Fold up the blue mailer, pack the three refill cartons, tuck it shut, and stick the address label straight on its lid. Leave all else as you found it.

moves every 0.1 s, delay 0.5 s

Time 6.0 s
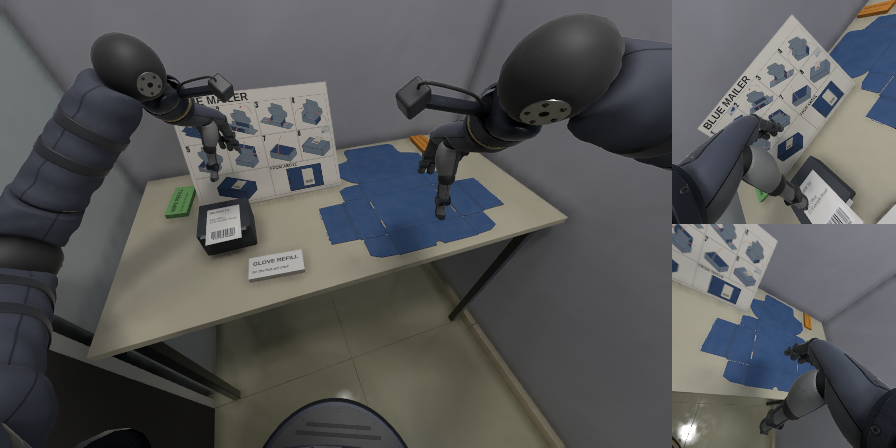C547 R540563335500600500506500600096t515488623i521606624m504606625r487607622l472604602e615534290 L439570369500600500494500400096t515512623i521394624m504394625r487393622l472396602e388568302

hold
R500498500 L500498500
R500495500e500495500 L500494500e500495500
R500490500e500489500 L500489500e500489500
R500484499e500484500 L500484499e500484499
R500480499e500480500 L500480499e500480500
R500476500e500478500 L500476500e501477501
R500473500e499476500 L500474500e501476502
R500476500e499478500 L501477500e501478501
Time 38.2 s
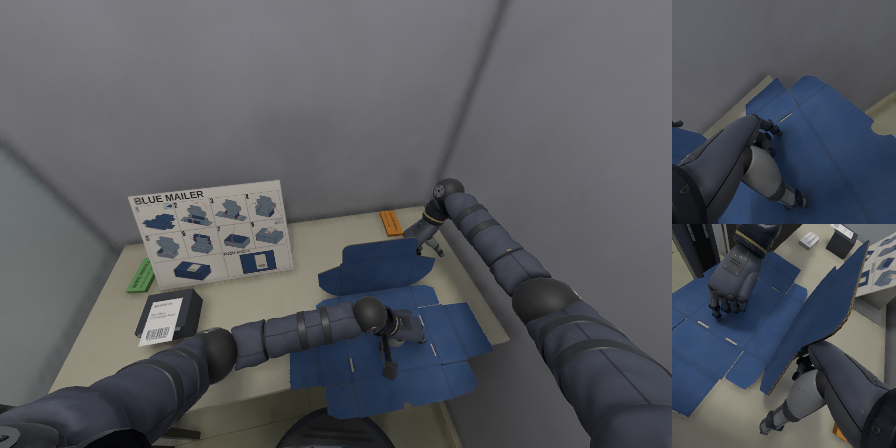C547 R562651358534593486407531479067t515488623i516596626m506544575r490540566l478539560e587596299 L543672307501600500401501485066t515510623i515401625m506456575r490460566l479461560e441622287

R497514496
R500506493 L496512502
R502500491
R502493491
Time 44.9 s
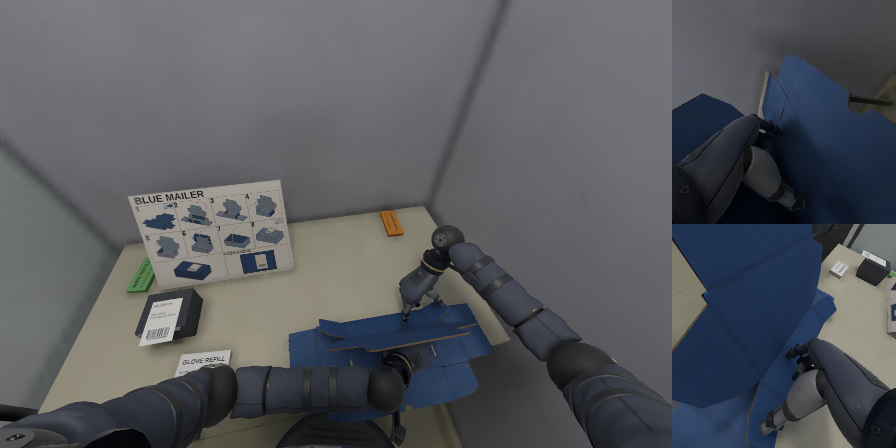C547 R558661324529593477408521467070t515488623i516602625m506544575r490540566l478539560e599610276 L544671305493580559401502486066t515510622i516402626m506456575r490460566l479461560e444629274

Li502505501
hold
hold
Ll500500501
Ri508490503
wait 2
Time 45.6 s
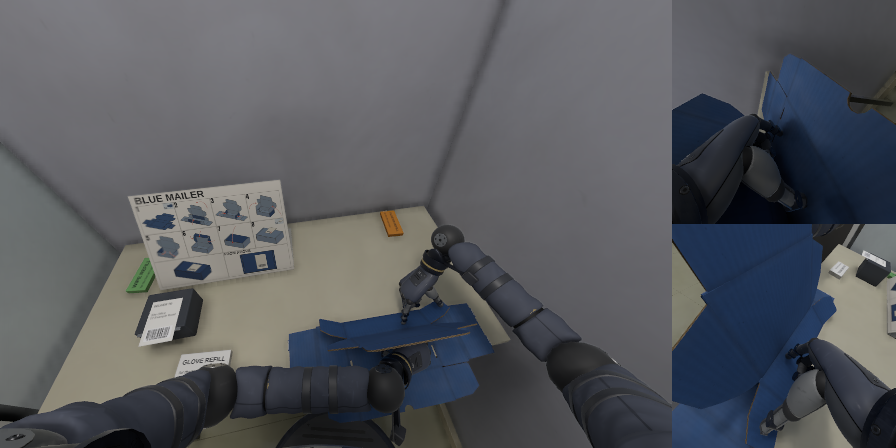C547 R557661323529593477408521467070t515488623i516601625m506544575r490540566l478539560e599610276 L544671305493580559401502486066t515510622i516402626m506456575r490460566l479461560e444629274

Ri507490502 Li502506501
Li501506501
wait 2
R506509495 Li502507502
R506505497500497496500 Ll500499500
R506499501503498497500
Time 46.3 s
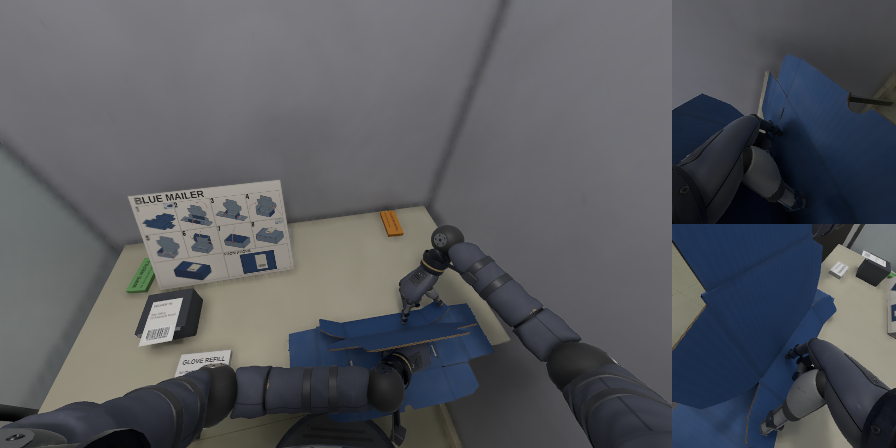C547 R557661323529593477408521467070t515488623i516601625m506544575r490540566l478539560e599610276 L544671305493580559401501486066t515510622i516402625m506456575r490460566l479461560e444629274

R505493506505499498500
R503490512507499499500i505493502
R500490518509500500500i501496501 Li502506501
R498492521508501501500i499499500 L496508505l500501500
R497495522507502502500i497500500 L495506504i502505501
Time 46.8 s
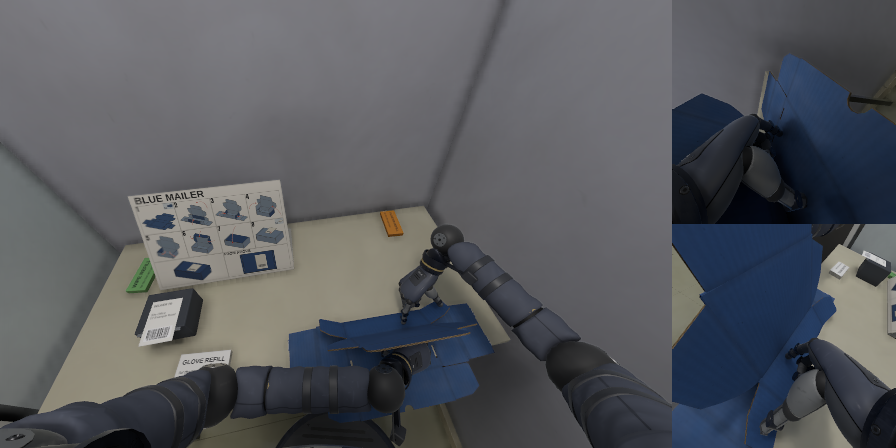C547 R557660324529593477408521467070t515488623i516600625m506544575r490540566l478539560e599610276 L544671305493580559401501486066t515510622i515402626m506456575r490460566l479461560e444629274

R497498523503503501500i497502500 L495502504
R497499524500504500500i497504499 L495497503498499501500
R499488526498505499500i496511497 L493491502495499500500
R502474527496506499500i496512497 L489484501492498499500t499502500i501501500
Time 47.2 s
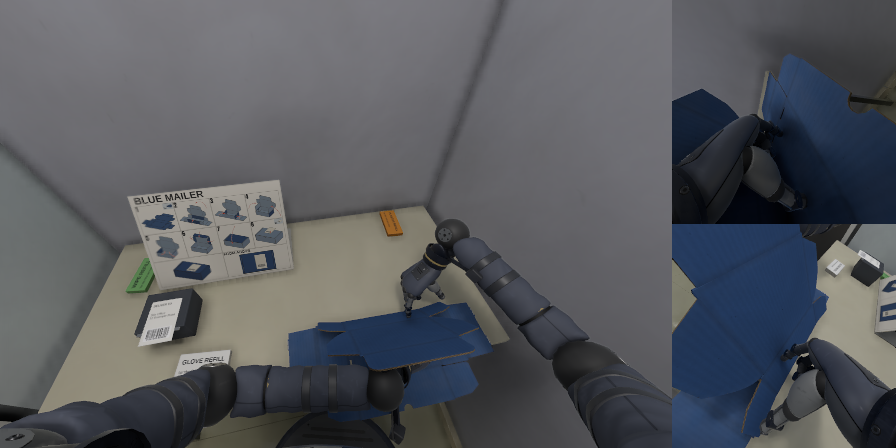C547 R558656328529595486408524470065t515488623i523592627m506544575r490540566l478539560e600609277 L544671306493580559401501486066t515510622i515403626m506456575r490460566l479460560e443629274

R504461529497508498500 L482480500488497497500t497503500i499491498
R505457528499508497500e499470527 L478480500484496497500i498488497e478493511
R504470519500506498500e504475518 L484487500488497498500i498490497
R502489507 Lt499501500
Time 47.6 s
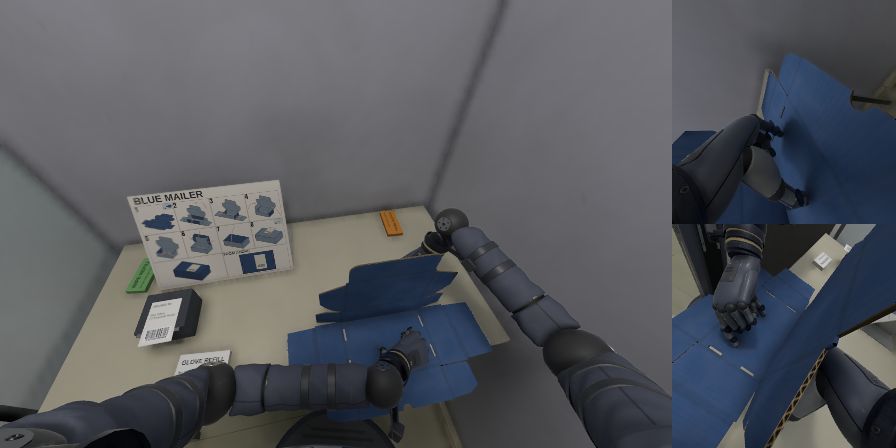C547 R556655338527596490406524476066t515488623i519593627m506544575r490540566l478539560e597607281 L542671306491581558401500485063t518509623i516405626m506456575r490460566l479461560e442628274

hold
Li500499500
hold
hold
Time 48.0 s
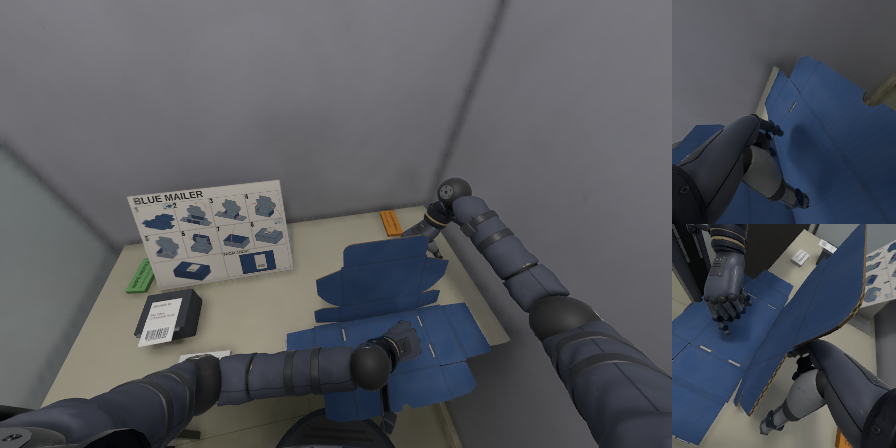C547 R558640350528594483405526485072t515488623i515605624m506544575r490540566l478539560e594598293 L535663306492590543402501481069t516511623i516399625m506456575r490460566l479461560e436627278

R499501500
R499501500 L499501500
hold
hold
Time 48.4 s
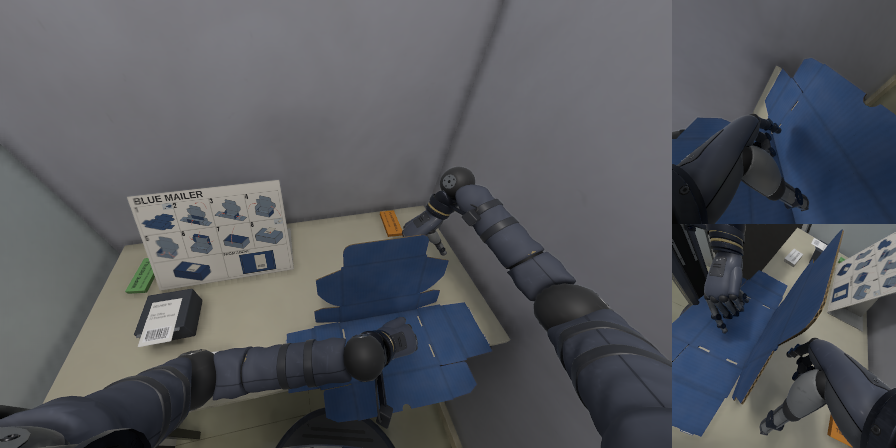C547 R558637352528594482404526487072t515488623i515605624m506544575r490540566l478539560e594595295 L534662305492592539402500480072t516513623i515395623m506456575r490460566l479461560e434626278

L500500500
hold
hold
R504480513505505495500 L490492500492499498500
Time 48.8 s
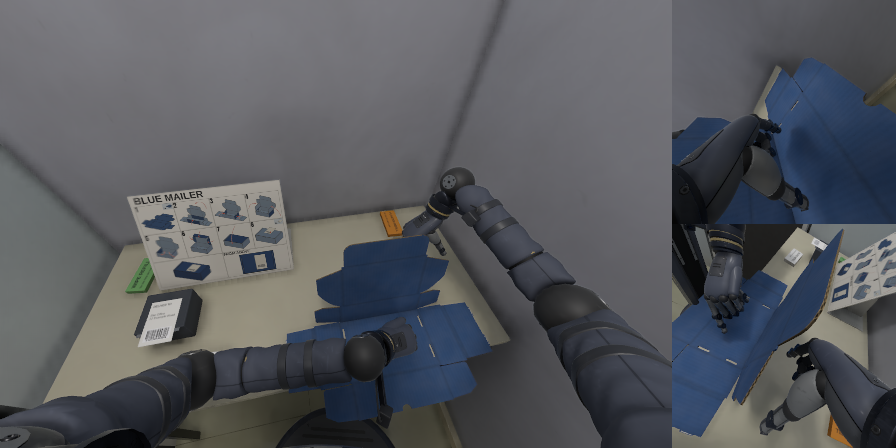C547 R558637352528594482404526487072t515488623i515605624m506544575r490540566l478539560e594596294 L534662305492592539402500480072t516513623i515394624m506456575r490460566l479461560e434626278

R507460527512510490500 L480485500485497497500
R508452532515512488500 L480486501486497497500
R507455530515512488500 L486491500491498498500
R507463524513510490500 L494495500496499499500
R506475517509507492500
R503487509505504496500
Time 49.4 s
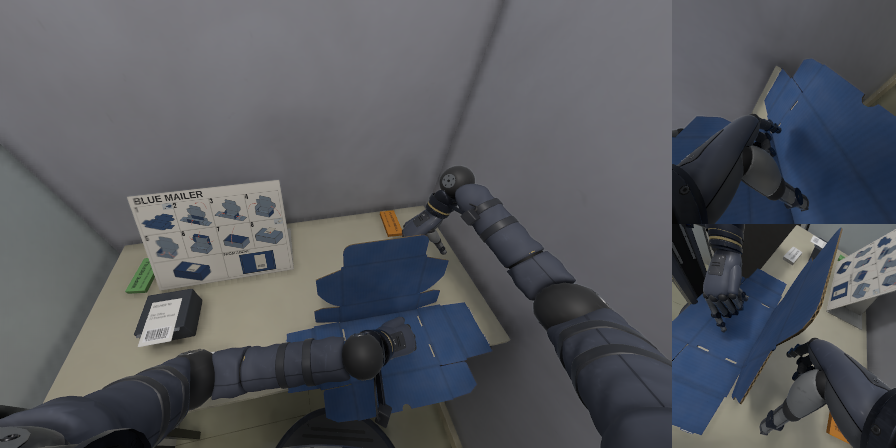C547 R559634354530594484405529491072t515488623i515605624m506544575r490540566l479539560e594594296 L532661305493593535402500479072t516513623i515394624m506456575r490460566l479461560e432626279

L500500500
hold
hold
hold
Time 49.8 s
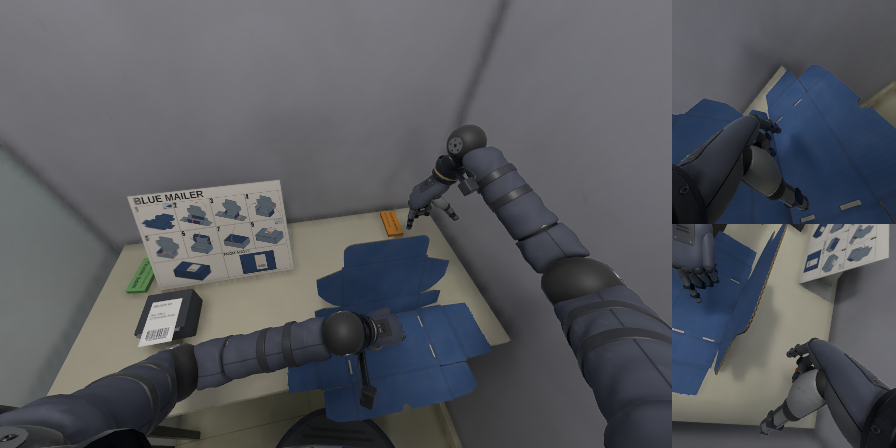C547 R563614367545590497412544515072t515488623i515605624m506544575r490540566l479539560e595584301 L526657305495598521403500476072t516513623i515394624m506456575r490460566l479461560e427624280

hold
R501500499
L500500499
hold
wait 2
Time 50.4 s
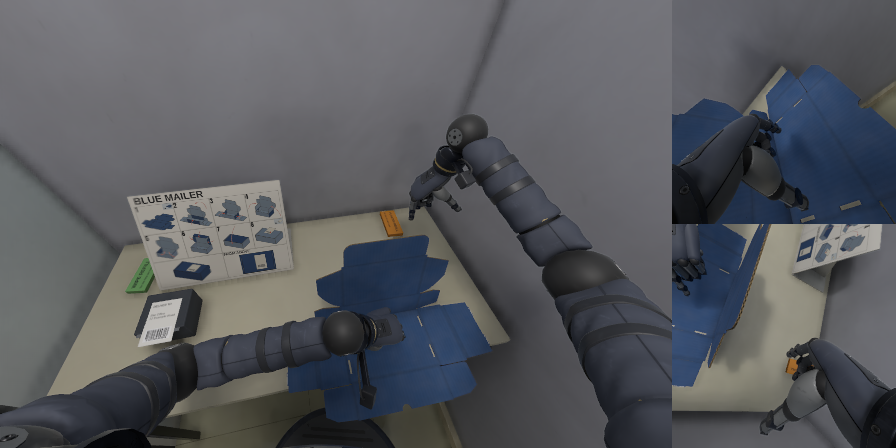C547 R564611370548588500414547520072t515488623i515605624m506544575r490540566l479539560e594582302 L526657305495598521403500476072t516513623i515394624m506456575r490460566l479461560e427624280

hold
hold
R500500500
hold
hold
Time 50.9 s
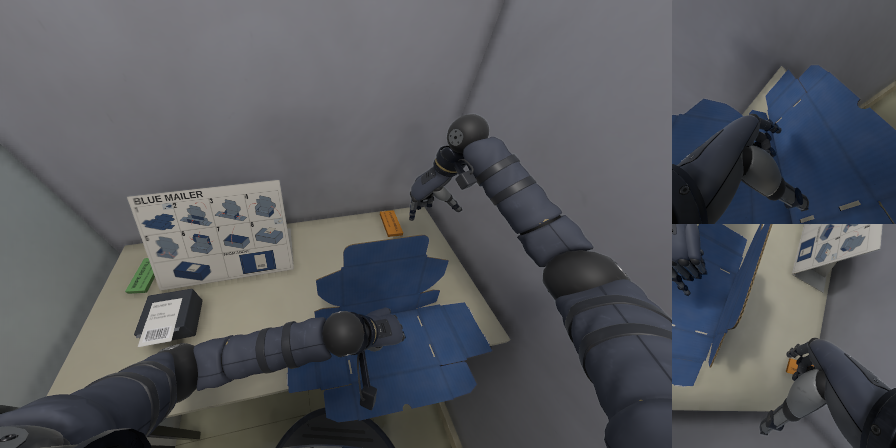C547 R564611369548588500414547520072t515488623i515605624m506544575r490540566l479539560e595583302 L526657304495598521403500476072t516513623i515394624m506456575r490460566l479461560e427624280

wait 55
B494500495
B481500485
L501499498500500500500 B466501472
R502496493 B453502461
B446502456
B444502456
B448502459
B456502465
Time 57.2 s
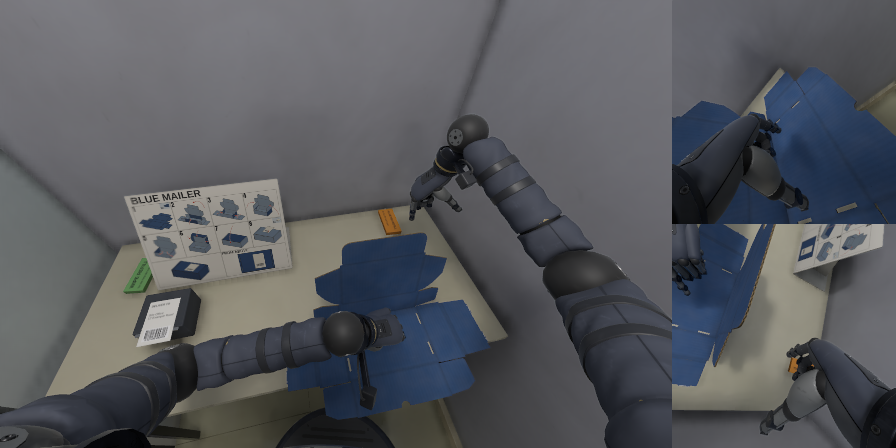C547 R564612369548588499414547520072t515488623i515605624m506544575r490540566l478539560e595582300 L526657303495598520403500476072t516513623i515394624m506456575r490460566l479461560e427624278

B469501475
B484500488
R498502504 L499501503
hold
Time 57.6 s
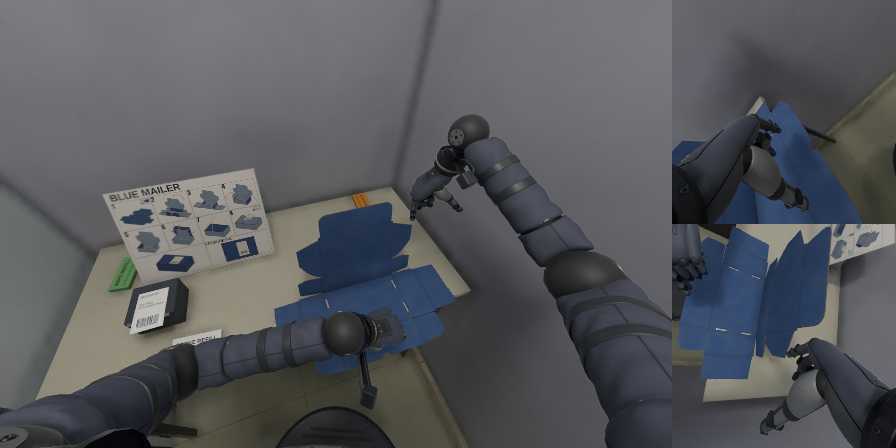C547 R564611370547588500414546520072t515488623i515605624m506544575r490540566l479539560e594583303 L526657305495598521403500476072t516513623i515394624m506456575r490460566l479461560e426624282

hold
hold
hold
hold
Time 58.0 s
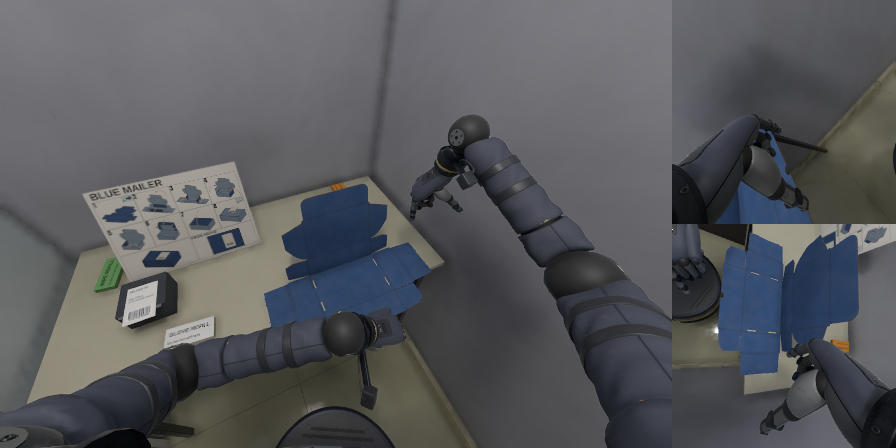C547 R564611370547588500414546520072t515488623i515605624m506544575r490540566l479539560e595583303 L526657305495598521403500476072t516513623i515394624m506456575r490460566l479461560e427624282

hold
hold
R500500500
hold
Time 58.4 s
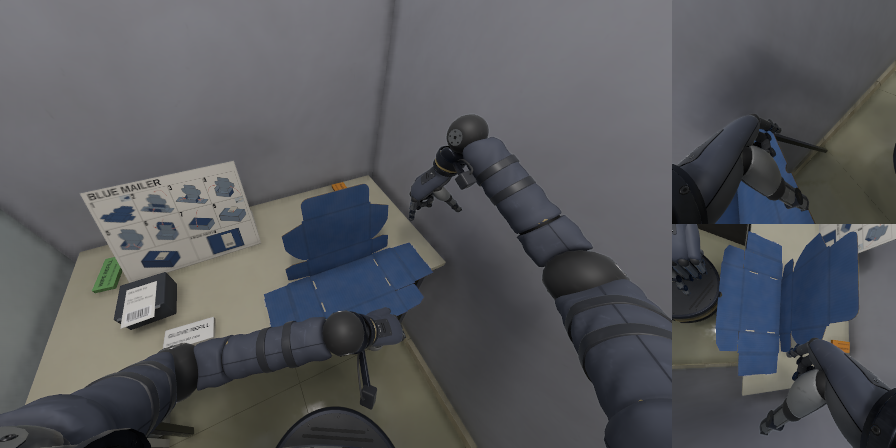C547 R564611369548588499414547520072t515488623i515605624m506544575r490540566l479539560e595582301 L526657304495598520403500476072t516513623i515394624m506456575r490460566l479461560e427624280

hold
hold
hold
hold
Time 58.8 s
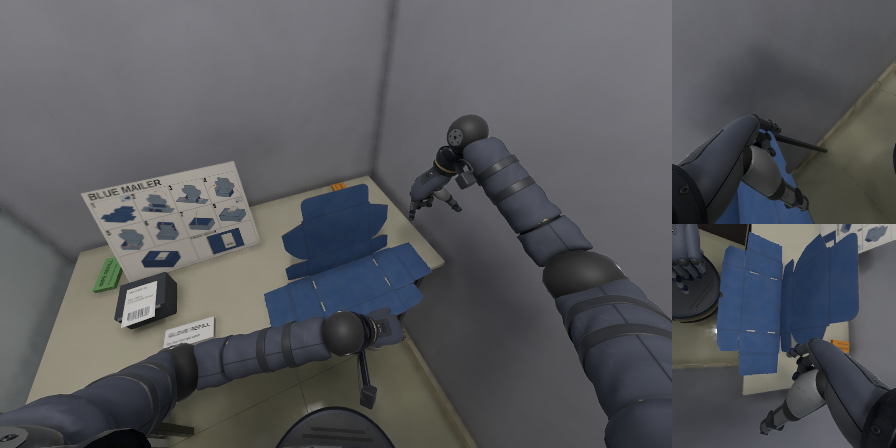C547 R564611369548588500414547520072t515488623i515605624m506544575r490540566l479539560e595582302 L526657304495598520403500476072t516513623i515394624m506456575r490460566l479461560e427624280

hold
R499503495501503503500t501513501i500487501 L497500506500499500500
R498507490503506507500t501516501i500484500 L494501515499498500500
R497513483505509512500t500515499i500485497 L491502527498498499500
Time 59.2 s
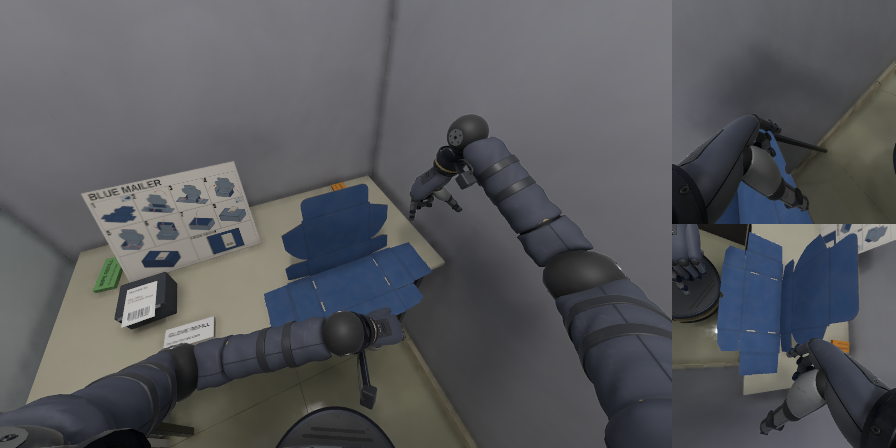C547 R564611369548588500414547520072t515488623i515605624m506544575r490540566l479539560e595583302 L526657305495598520403500476072t516513623i515394624m506456575r490460566l479461560e427624281

R496518476507513516500t500510494i500487486 L488503536497497499500
R496521472507516519500t500511486i500490484 L485503541497496499500
R495522470508516520500t501512491i500496498m500500499 L484502544497495499500
R495523469508516520500t500515496i501489499m500500497r500500498l500500498 L483503545497495499500
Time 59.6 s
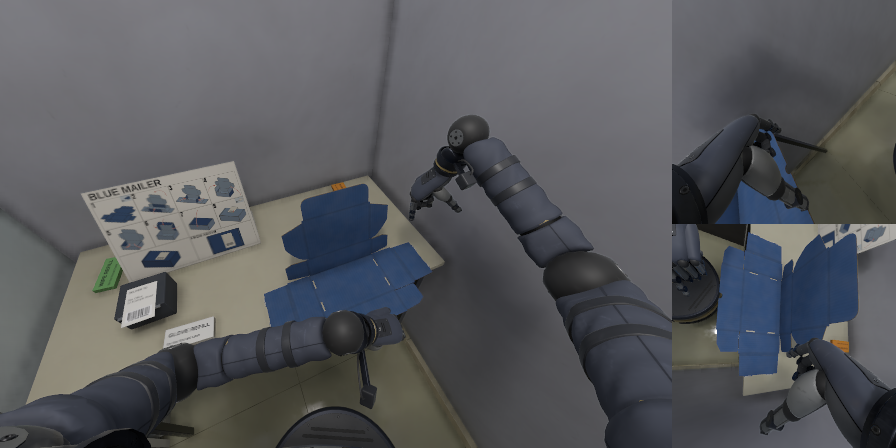C547 R564612369546589499413545522068t515490624i515602625m506544575r490540566l479539560e596583301 L526657306495598520403500476072t516513623i515394624m506456575r490460566l479461560e427624281

R495523469508517520500t500502494i501499497m500500499r500500501l501500500 L482503545497496499500
R494524469508516520500t500505496i501493495r500500499l500500499 L483503545497496498500
R492526469508515519500t501512494i502488495m500500498r500501498l500501498 L484503545497495498500
R490530471508514516500t499497501i499502500m500500501r500500501l500500501 L485505542498495499500
